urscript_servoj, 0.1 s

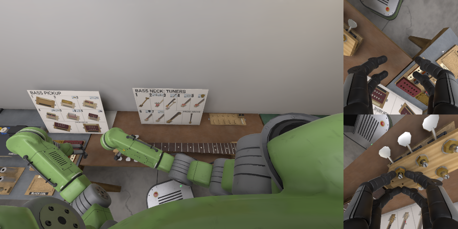R joints -53 2 37 66 116 136 138, 385 118 67, 14 -16 -98, 77 64 0, 15, tips 18 -16 147, 18 16 146, -18 7 143, -18 -6 143. L joints 35 -24 69 67 119 149 17, 386 412 134, 0 0 -100, -39 92 0, 55, tips 19 36 147, 18 -36 147, -18 -36 147, -18 35 147. Torso joints 841. Base. Head -16 57. Camera 101 -16 795, 52 -15 -84, -28 -96 0
servoj([-0.9216, 0.0404, 0.6374, 1.1512, 2.0302, 2.3788, 2.4096]) # right
rq_move(224) # right
set_thumb([0.018, -0.016, 0.147]) # right
set_index([0.018, 0.016, 0.146]) # right
set_middle([-0.018, 0.007, 0.143]) # right
set_ring([-0.018, -0.006, 0.143]) # right
servoj([0.6122, -0.4203, 1.2127, 1.1778, 2.0852, 2.5944, 0.3016]) # left
rq_move(143) # left
set_thumb([0.019, 0.036, 0.147]) # left
set_index([0.018, -0.036, 0.147]) # left
set_middle([-0.018, -0.036, 0.147]) # left
set_ring([-0.018, 0.035, 0.147]) # left
set_torso([0.841])
set_base([0.000, 0.000, 0.0000])
set_head([-0.2794, 0.9951])

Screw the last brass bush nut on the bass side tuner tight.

servoj([-0.9243, -0.0130, 0.6952, 1.1811, 2.0642, 2.3258, 2.1409]) # right
rq_move(221) # right
set_index([0.018, 0.017, 0.146]) # right
set_middle([-0.018, 0.008, 0.143]) # right
servoj([0.6120, -0.4223, 1.2137, 1.1791, 2.0847, 2.5951, 0.3014]) # left
set_index([0.018, -0.035, 0.146]) # left
set_base([0.000, 0.000, -0.0001])
